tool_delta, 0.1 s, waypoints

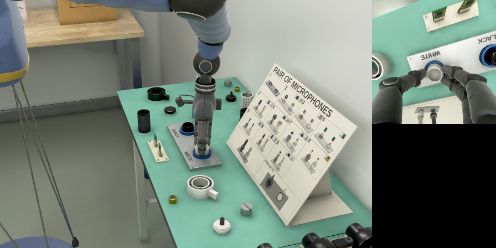R 47 728 1197, -4 100 -4, 6 4 100, 33, tips 0 -29 177, 15 27 178, -15 27 178. Base. Camera 1576, 0 48 88, 100 0 0

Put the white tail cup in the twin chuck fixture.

R499501504500500500486t500509498i500493498m500494498 B500501500
